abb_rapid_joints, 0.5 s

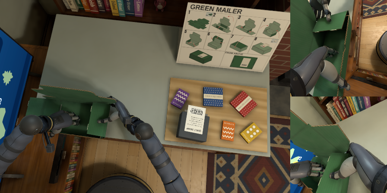R joints 33 13 -40 83 62 -41 52, 581 84 238, -15 92 -37, 98 9 -18, 78, tips 16 1 125, 21 92 125, 4 95 125, -12 96 121, -26 97 106. L joints 36 46 -38 103 63 -84 -14, 491 240 194, -19 22 -96, -60 74 30, 96, tips 17 19 120, 21 -104 125, 9 -109 124, -12 -107 122, -28 -103 103. Torso joints 652. Base. Camera 431 -125 1214, 24 3 -97, 12 -99 0
T_ROB_R: MoveAbsJ [33.3,13.5,-40.5,83.4,62.0,-41.1,51.8], vmax, fine, tool0;
T_ROB_R: g_MoveTo 77.9;
T_ROB_R: Set_thumb [16.4,0.7,124.9];
T_ROB_R: Set_index [21.1,92.1,125.1];
T_ROB_R: Set_middle [4.0,95.0,125.1];
T_ROB_R: Set_ring [-12.4,96.0,120.9];
T_ROB_R: Set_little [-26.0,96.6,106.1];
T_ROB_L: MoveAbsJ [36.4,45.5,-38.1,102.6,62.5,-84.3,-13.8], vmax, fine, tool0;
T_ROB_L: g_MoveTo 96.0;
T_ROB_L: Set_thumb [16.7,19.2,120.4];
T_ROB_L: Set_index [21.0,-104.2,124.7];
T_ROB_L: Set_middle [8.7,-109.1,123.8];
T_ROB_L: Set_ring [-12.5,-106.7,121.9];
T_ROB_L: Set_little [-27.6,-103.1,102.9];
Set_torso [651.5];
Set_base [0.0,0.0,0.0];

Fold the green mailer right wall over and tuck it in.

T_ROB_R: MoveAbsJ [26.5,11.7,-37.6,91.4,37.0,-40.8,73.2], vmax, fine, tool0;
T_ROB_R: g_MoveTo 76.2;
T_ROB_R: Set_thumb [15.3,0.8,124.9];
T_ROB_R: Set_index [21.0,91.4,125.3];
T_ROB_R: Set_middle [4.0,94.3,125.4];
T_ROB_R: Set_ring [-12.4,94.7,121.5];
T_ROB_R: Set_little [-27.5,92.6,108.0];
T_ROB_L: MoveAbsJ [37.2,44.0,-40.0,99.5,61.2,-85.7,-13.9], vmax, fine, tool0;
T_ROB_L: Set_thumb [15.6,15.4,121.4];
T_ROB_L: Set_index [20.9,-104.4,124.9];
T_ROB_L: Set_middle [3.6,-120.8,122.3];
T_ROB_L: Set_ring [-12.4,-106.6,121.9];
T_ROB_L: Set_little [-27.6,-104.3,101.9];
Set_base [0.2,0.0,0.0];
